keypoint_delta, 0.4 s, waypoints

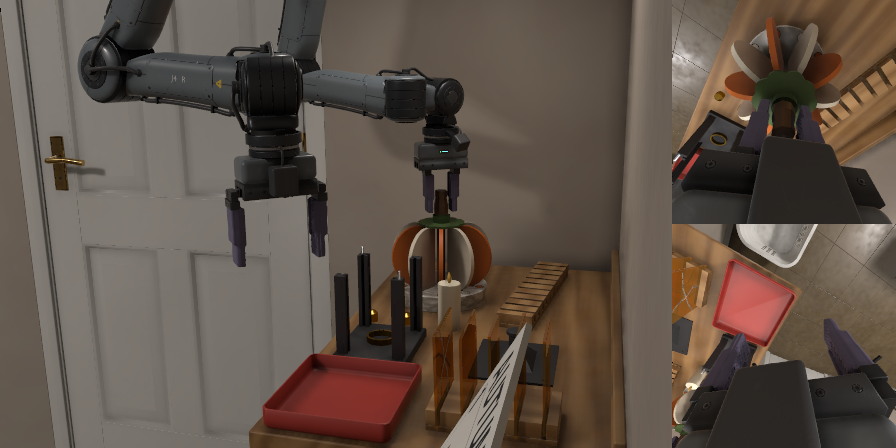R -81 261 972, 0 100 0, -94 0 -34, 94. L 194 319 1492, 0 100 0, 99 0 12, 36. Base. Camera 1310, -1 23 97, 100 3 0

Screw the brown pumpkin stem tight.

R500500500 L500499499478501540524501462 B500500500
